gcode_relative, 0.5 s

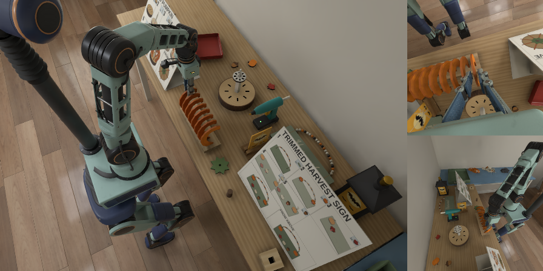R 363 183 151, 0 0 -100, 1 100 0, 19. Base. Camera 88 -495 1061, 22 43 -87, 89 -45 0

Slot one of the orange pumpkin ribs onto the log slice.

G91 G1 X0.1 Y0.2 Z-0.5 A0.0 B0.0 C0.0 S0.0
